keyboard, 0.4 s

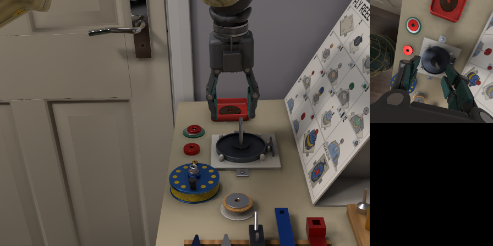R 71 436 858, 1 100 1, 100 -1 -5, 60. Camera 548, -3 48 88, 100 6 0

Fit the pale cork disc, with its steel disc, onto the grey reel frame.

> a4 s97
